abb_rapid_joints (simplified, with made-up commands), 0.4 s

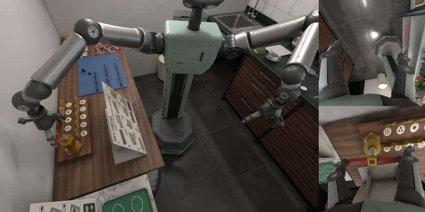R joints -46 139 -6 60 -42 56 -89, 540 -654 1020, 0 1 -100, -96 -27 0, 119, tips 0 -69 146, 23 83 143, 0 68 146, -23 78 145. L joints -23 131 17 122 -59 25 -127, 435 372 1015, 0 0 -100, 0 -100 0, 126, tips 0 76 145, 23 -74 147, 0 -74 147, -23 -74 147. Torso joints 715. Base. Camera 890 -183 1706, -61 2 -79, -2 100 4
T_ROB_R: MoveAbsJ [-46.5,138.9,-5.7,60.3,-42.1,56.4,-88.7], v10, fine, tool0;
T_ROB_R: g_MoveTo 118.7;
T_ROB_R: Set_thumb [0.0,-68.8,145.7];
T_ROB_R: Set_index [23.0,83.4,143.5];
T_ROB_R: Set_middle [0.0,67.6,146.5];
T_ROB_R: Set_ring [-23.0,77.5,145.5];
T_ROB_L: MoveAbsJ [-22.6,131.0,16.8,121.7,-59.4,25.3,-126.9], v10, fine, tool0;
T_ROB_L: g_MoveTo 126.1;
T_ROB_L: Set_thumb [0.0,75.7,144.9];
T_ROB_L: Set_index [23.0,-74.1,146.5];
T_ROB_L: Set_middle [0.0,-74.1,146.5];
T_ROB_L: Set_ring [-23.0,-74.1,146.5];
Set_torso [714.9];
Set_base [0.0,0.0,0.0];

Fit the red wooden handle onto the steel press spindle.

T_ROB_R: MoveAbsJ [-46.3,137.5,-5.8,61.1,-40.1,55.4,-90.8], v30, fine, tool0;
T_ROB_R: g_MoveTo 104.1;
T_ROB_R: Set_thumb [0.0,-57.5,148.5];
T_ROB_R: Set_index [23.0,87.8,140.3];
T_ROB_R: Set_middle [0.0,50.2,149.9];
T_ROB_R: Set_ring [-23.0,77.4,145.5];
Set_base [0.1,0.0,0.0];
